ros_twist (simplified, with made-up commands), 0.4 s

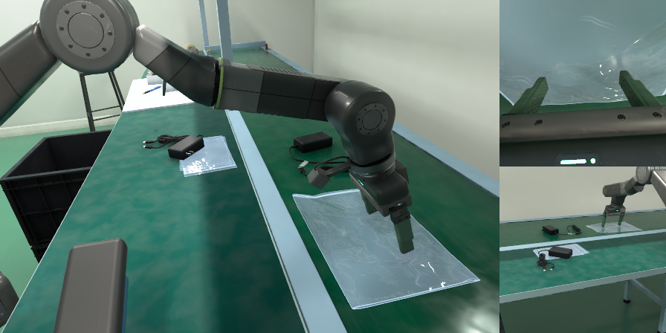R 590 -610 761, 22 -22 -95, 71 71 0, 101. Camera 84 -703 1133, 71 54 -46, 57 -82 -7

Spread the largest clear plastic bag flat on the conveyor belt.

twist: {linear: {x: 0.048, y: -0.051, z: 0.001}, angular: {x: -0.04, y: -0.03, z: 0.00}}
gripper: {position: 0.101}
